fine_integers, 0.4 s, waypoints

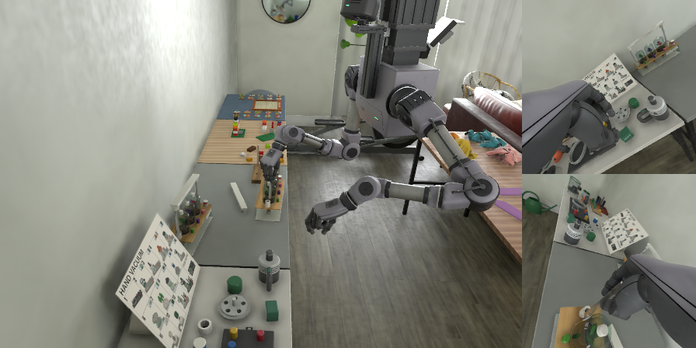R 426 -203 226, 4 2 -100, 76 65 5, 4, tips 15 36 124, 21 55 125, 5 55 124, -12 43 56, -28 40 51. L 399 350 323, 16 -5 -99, -95 25 -17, 23, tips 15 -28 124, 22 -66 125, 5 -66 125, -11 -40 66, -27 -38 60. Base. Camera 821 1359 1092, -19 -87 -46, -98 21 1
42557,-20262,22638,12998,28296,595,376,1538,3631,12370,2117,5548,12523,500,5466,12441,-1180,4323,5592,-2767,3983,5119,39941,35038,32267,-18488,24022,-2086,2346,1506,-2763,12421,2218,-6612,12511,500,-6606,12538,-1130,-4002,6589,-2703,-3757,5967,0,0,0

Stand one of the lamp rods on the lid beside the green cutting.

42895,-20291,22522,13069,28437,848,0,1614,4493,12083,2113,5114,12426,500,5012,12213,-1172,4332,5595,-2746,3990,5112,39947,35014,32246,-18490,24021,-2088,2357,1512,-2792,12423,2177,-6533,12511,500,-6587,12537,-1134,-4001,6598,-2706,-3755,5976,0,-6,0
